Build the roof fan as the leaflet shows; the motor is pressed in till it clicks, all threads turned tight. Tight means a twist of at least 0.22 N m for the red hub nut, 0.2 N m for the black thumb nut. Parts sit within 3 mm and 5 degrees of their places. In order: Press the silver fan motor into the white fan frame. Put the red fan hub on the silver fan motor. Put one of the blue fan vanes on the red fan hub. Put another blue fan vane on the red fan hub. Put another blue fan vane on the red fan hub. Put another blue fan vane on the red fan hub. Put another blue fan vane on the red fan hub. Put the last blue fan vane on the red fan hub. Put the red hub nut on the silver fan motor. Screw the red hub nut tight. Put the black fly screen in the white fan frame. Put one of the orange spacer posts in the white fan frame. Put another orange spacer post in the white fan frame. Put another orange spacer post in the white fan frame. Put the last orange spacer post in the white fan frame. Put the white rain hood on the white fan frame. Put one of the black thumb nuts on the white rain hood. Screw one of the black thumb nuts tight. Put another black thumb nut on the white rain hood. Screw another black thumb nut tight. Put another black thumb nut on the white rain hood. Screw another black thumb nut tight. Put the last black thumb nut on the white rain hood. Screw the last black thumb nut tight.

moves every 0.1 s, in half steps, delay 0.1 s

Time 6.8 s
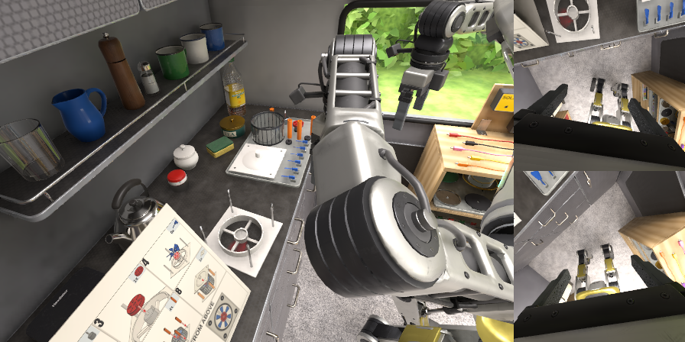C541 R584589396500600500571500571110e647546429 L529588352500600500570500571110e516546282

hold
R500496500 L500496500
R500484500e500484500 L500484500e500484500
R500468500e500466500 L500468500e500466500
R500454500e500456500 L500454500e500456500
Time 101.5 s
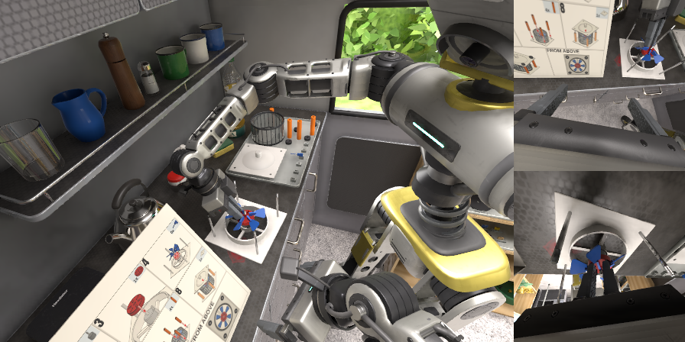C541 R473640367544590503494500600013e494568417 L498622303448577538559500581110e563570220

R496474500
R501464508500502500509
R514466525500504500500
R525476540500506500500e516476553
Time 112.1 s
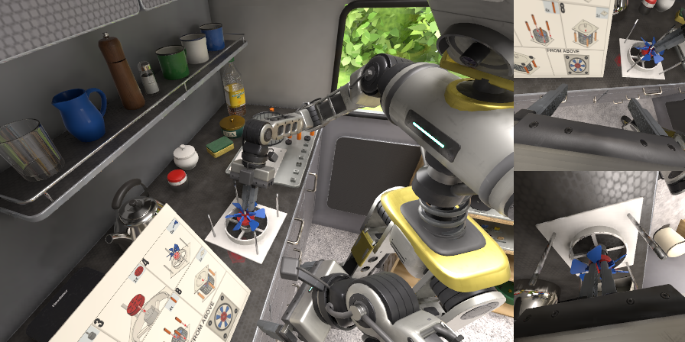C541 R479640371481590461589500455013e535613444 L498622303448577538559500581110e563570220

hold
R500490502
R502472504
R504462524502500500525
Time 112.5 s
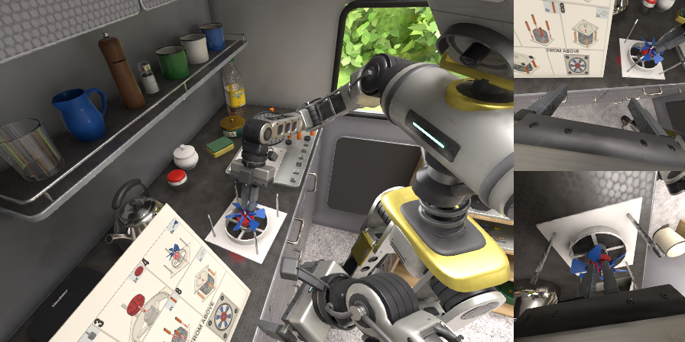C541 R479638371481590460589499455013e534613444 L498622303448577538559500581110e563570220

R508468553506500500500
R513480581508500497500
R516490599508500495500
R517496609507500493500
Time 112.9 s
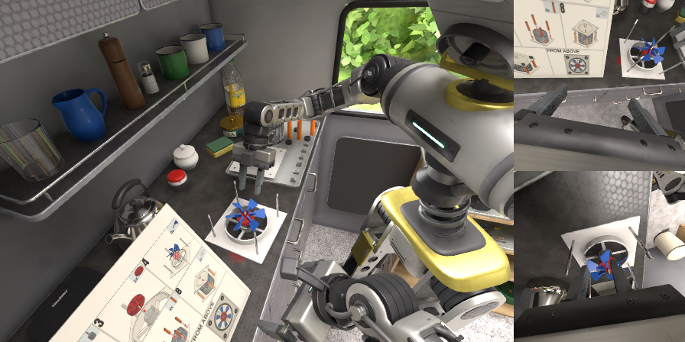C541 R481632384482592464589500455038e537606451 L498622303448577538559500581110e563570220

R517496611509500493500
R515494611510500495500
R515494609510500495500
R517496609510500495500
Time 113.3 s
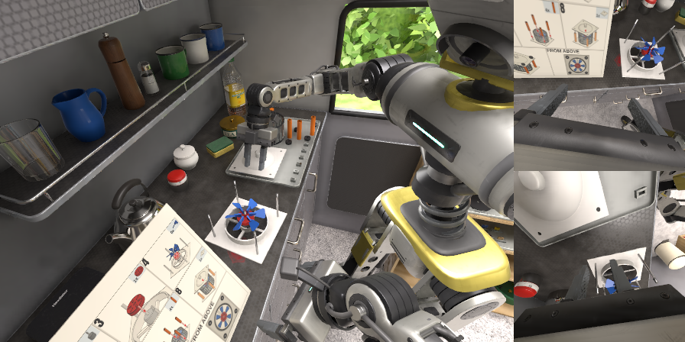C541 R484631408485594470589500455038e549592465 L498621303448577538559500581110e563570220

R517496609510500495500
R517496611510500495500
R517496611512500495500
R517498611512500495500
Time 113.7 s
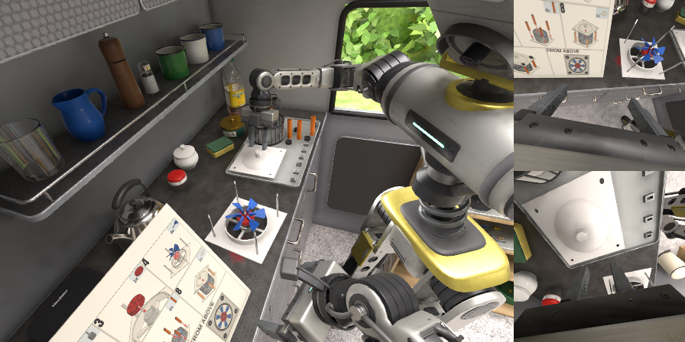C541 R487630432488596476590500456038e560590468 L498622303448577538559500581110e563570220

R517498611509502493500
R517498613509502493500
R519498613512500495500
R519498611512500495500
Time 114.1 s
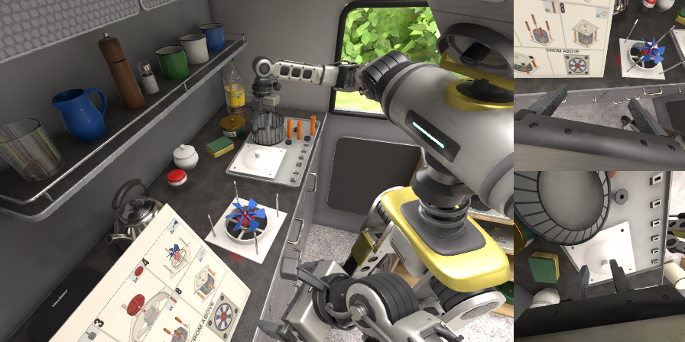C541 R490628456492598483590500456038e565591468 L498622303448577538559500581110e563570220

R519500611509502493500
R517502613509502493500e497478508
R517504613512500495500e493476509
R517502611512500495500e489472509
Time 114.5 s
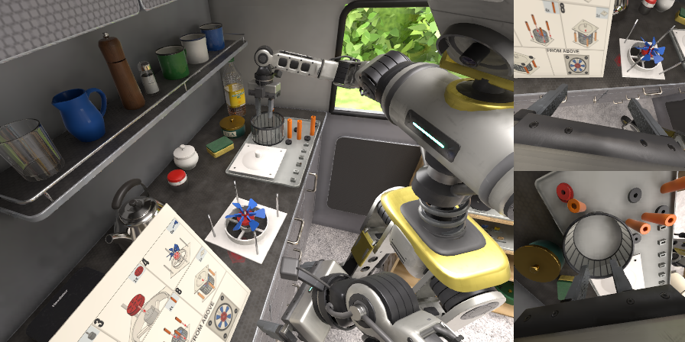C541 R494628481495599490590500456038e565588469 L498621303448577538559500581110e563570220

R519502607510502495500
R518504595510502495500
R512504577508500495500
R509506563506500496500
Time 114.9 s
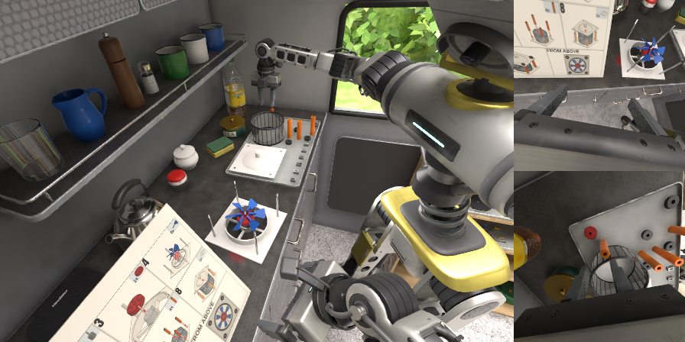C541 R497628502498600497590500456038e562583470 L498622303448577538559500581110e563570220

R511512557506500498500
R507514542506502498500
R504512520
R500508504
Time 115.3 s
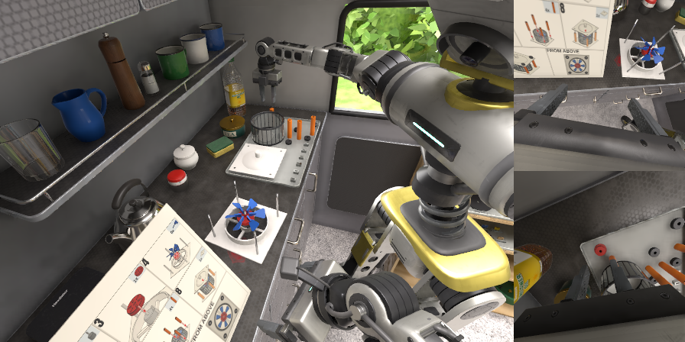C541 R498630512500600500589500455038e558578471 L498621303448577538559500581110e563570220

hold
R500502500
hold
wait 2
R502518498
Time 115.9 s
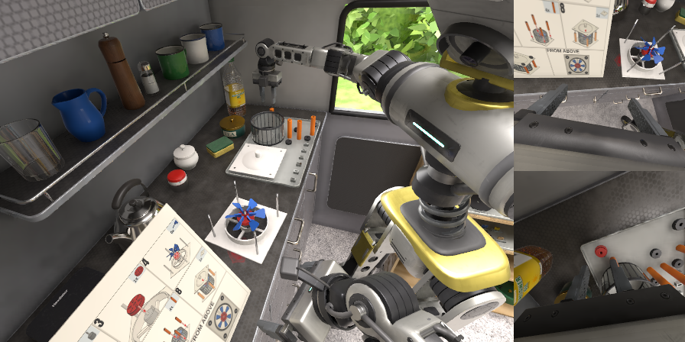C541 R498631513500600500589500455038e557578471 L498622303448577538559500581110e563570220

R502538498
R502558498
R504568498
R504568498e498512496
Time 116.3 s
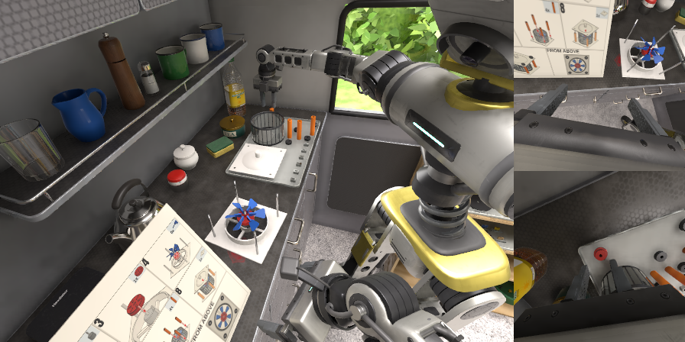C541 R499638512500600500589500455038e558580471 L498621303448577538559500581110e563570220

R502558498e494506499
R500542498e494510497
R500530498e494512497
R500516500
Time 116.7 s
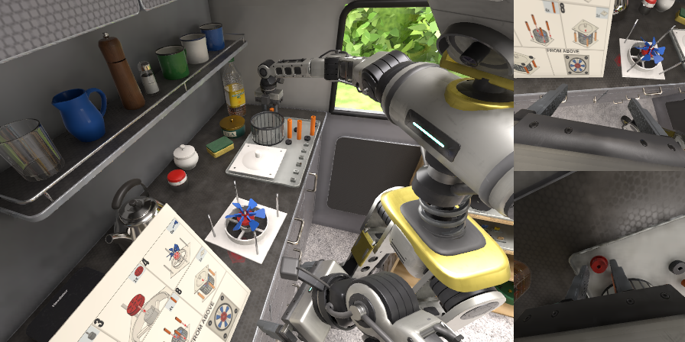C541 R499651512500600500589500455038e557583470 L498621303448577538559500581110e563570220

hold
hold
R500500500500500500462
hold
